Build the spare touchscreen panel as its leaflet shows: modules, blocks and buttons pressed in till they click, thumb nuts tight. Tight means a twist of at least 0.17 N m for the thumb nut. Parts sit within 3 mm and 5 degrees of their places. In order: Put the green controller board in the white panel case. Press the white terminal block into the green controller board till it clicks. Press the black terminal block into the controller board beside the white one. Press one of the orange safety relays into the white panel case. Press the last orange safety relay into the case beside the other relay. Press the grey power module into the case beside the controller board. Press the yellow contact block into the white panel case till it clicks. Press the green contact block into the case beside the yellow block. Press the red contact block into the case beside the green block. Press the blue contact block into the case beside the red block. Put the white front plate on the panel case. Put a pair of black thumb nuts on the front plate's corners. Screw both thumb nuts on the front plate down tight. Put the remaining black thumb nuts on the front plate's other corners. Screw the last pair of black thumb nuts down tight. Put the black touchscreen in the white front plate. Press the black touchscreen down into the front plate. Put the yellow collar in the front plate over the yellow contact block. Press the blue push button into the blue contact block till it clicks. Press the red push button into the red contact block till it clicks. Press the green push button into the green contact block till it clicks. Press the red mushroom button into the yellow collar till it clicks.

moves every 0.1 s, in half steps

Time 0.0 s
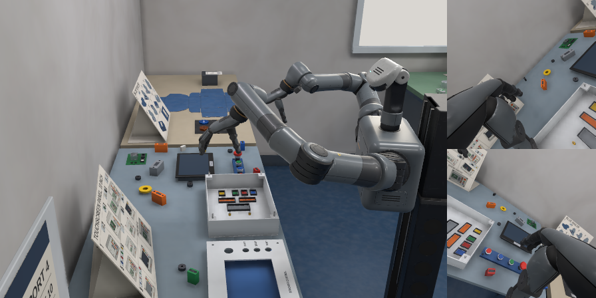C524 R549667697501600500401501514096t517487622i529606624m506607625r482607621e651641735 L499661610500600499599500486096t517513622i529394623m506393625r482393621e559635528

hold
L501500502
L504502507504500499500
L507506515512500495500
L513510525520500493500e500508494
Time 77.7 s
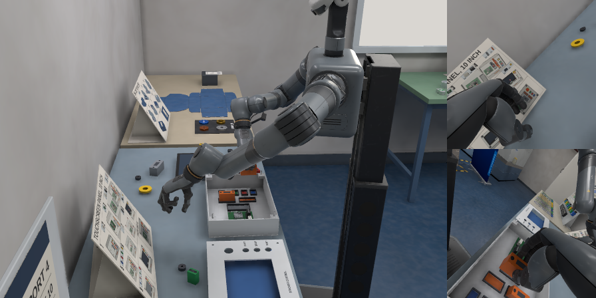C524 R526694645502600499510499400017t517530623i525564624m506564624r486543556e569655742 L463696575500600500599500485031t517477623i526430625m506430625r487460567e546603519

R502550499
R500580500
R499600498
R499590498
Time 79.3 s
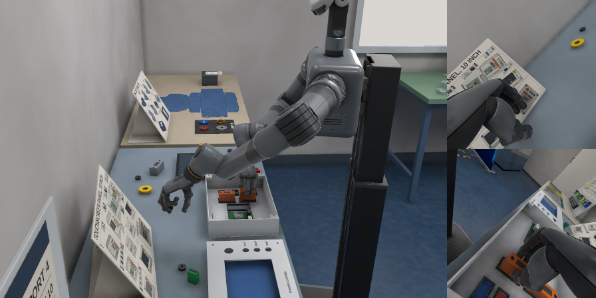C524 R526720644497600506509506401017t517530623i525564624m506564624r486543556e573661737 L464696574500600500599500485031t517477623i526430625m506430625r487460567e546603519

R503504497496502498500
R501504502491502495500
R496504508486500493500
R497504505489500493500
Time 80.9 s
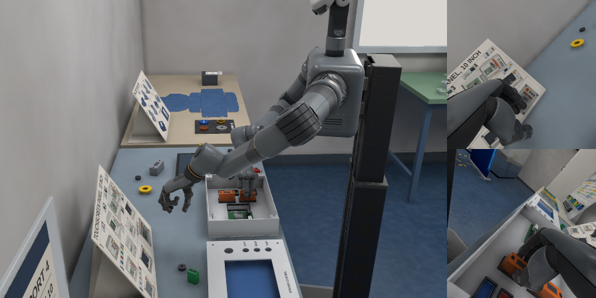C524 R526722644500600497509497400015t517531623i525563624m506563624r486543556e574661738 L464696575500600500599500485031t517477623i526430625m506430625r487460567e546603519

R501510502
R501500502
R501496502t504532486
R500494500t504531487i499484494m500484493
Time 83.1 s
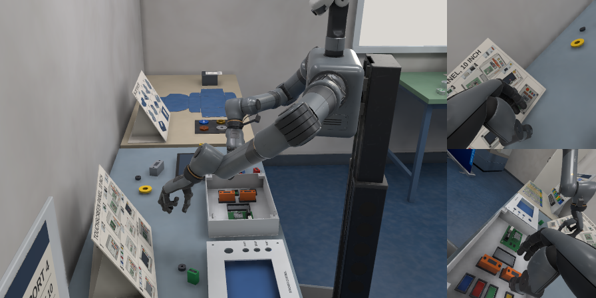C524 R513695652500600498489498401047t517515623i526579625m506579625r487540566e571654744 L464696574500600500599500485031t517477623i526430625m506430625r487460567e546603519

R399494566500560500500 L500498503
R398500568500562500500
R398500568501562502500
R396500566501562502500
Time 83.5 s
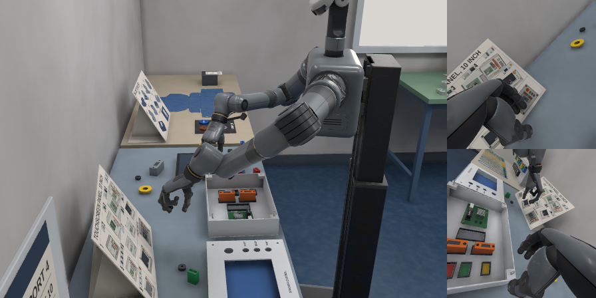C524 R491695667500600499445499417052t517512623i527581625m506581625r487540566e572654744 L464696575500600500599500485031t517477623i526430625m506430625r487460567e546603519

R396502566501562502500
R396502566501564502500
R396502566501564502500
R396500566501562502500
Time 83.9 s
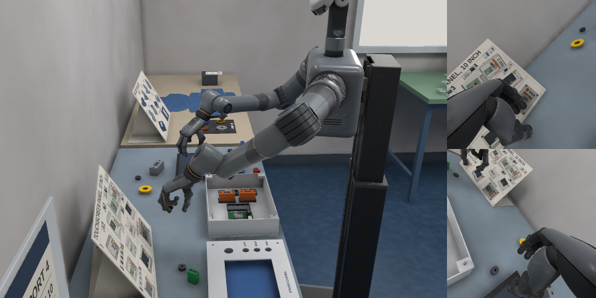C524 R468695682500600499412500452052t517512623i527581625m506581625r487540566e567657739 L464696575500600500599500485031t517477623i526430625m506430625r487460567e546603519

R396500566501562502500
R396502566501564502500
R398502565501562502500
R396504566501562502500
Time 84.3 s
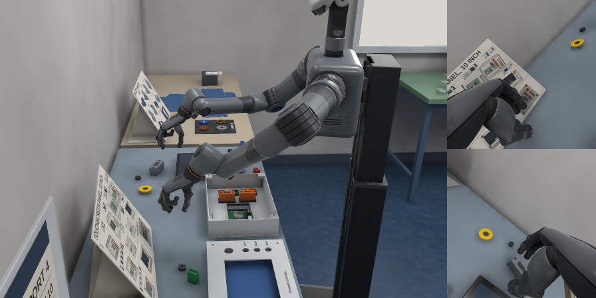C524 R445696697501600499400501497052t517512623i527581625m506581625r487540566e555657730 L464696575500600500599500485031t517477623i526430625m506430625r487460567e546603519

R401516562503560500500
R423552549504542502500
R447582534503522503500
R473584517503510503500 L500500500
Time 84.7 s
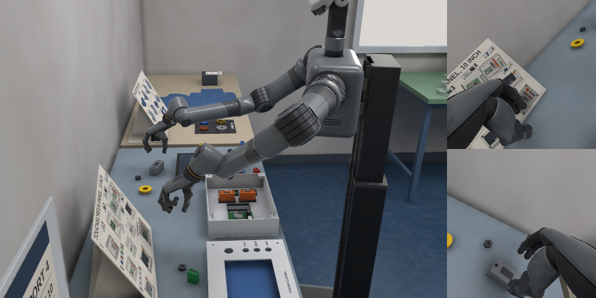C524 R430708706501600499403501525052t517512623i527581625m506581625r487540566e542652717 L463696575500600500599500485031t517477623i526430625m506430625r487460567e546603519

R493566504
R502538499
hold
hold
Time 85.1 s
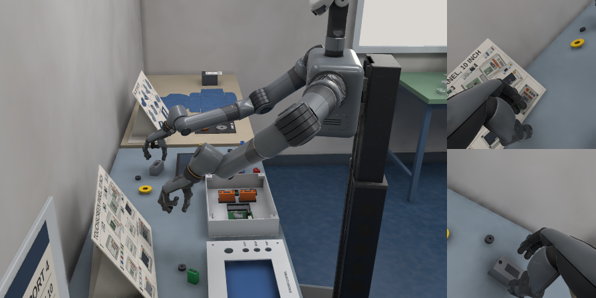C524 R429715706500600500403500525052t517512623i527581625m506581625r487540566e541653713 L463696575500600500599500485031t517477623i526430625m506430625r487460567e546603519

hold
hold
R500502500
hold
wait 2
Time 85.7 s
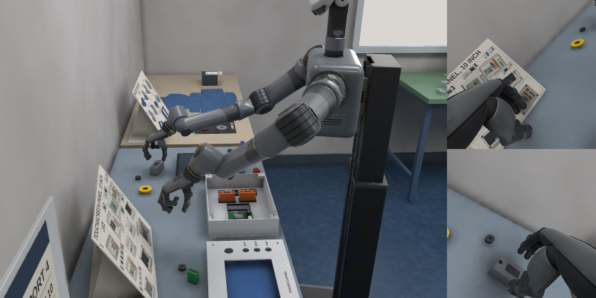C524 R429715706500600501403500525052t517512623i527581625m506581625r487540566e541653713 L463696575500600500599500485031t517477623i526430625m506430625r487460567e546603519

R500514500
R500528500
R503534500500498500500
R501532502t500504500i500497500m500497500
